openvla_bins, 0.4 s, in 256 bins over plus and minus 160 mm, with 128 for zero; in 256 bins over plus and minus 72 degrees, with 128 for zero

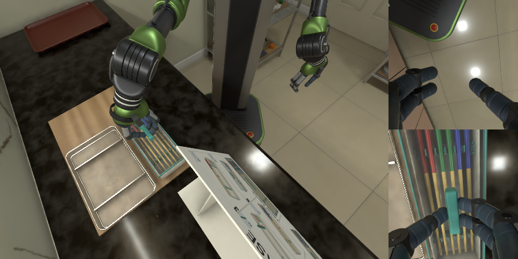R -145 6 572, 12 45 88, 77 -60 20, 8, tips 0 -13 144, 12 12 147, -12 12 146. L 481 -196 847, 7 50 86, 95 -30 10, 40, tips 0 29 146, 12 -28 147, -12 -28 147. Base. Camera 773, -6 -50 -86

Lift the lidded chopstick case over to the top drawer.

128 131 133 129 128 128 0 128 128 128 128 128 128 128 128 128 128 128 128 128 128 128 81 128 128 128 128 128 128 128 128 128 128 128 128
